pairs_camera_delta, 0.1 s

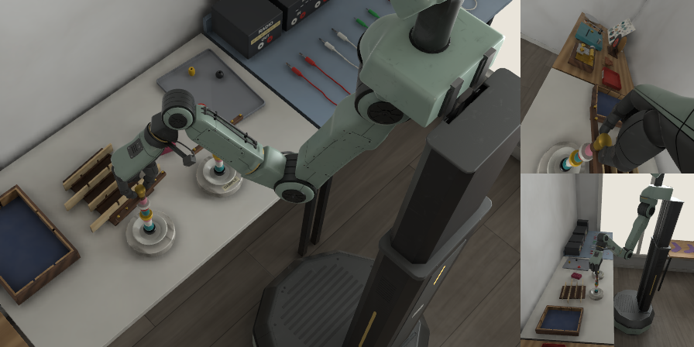R -287 35 1693, -2 52 85, -93 31 -21, 7, tips 12 38 149, 27 75 151, 8 53 85, -13 50 75. Base. Camera 1726, 2 -52 -85

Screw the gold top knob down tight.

position x=+1 y=+0 z=+0 rotation rx=+0.0 ry=+0.0 rz=+0.0 grip=-7 thumb thumb_x=+10 thumb_y=+8 thumb_z=-2 index index_x=-3 index_y=-8 index_z=-3 middle middle_x=+0 middle_y=+0 middle_z=+0 ring ring_x=+0 ring_y=+0 ring_z=+0 | base forward=+0 left=+0 turn_left=+0.0
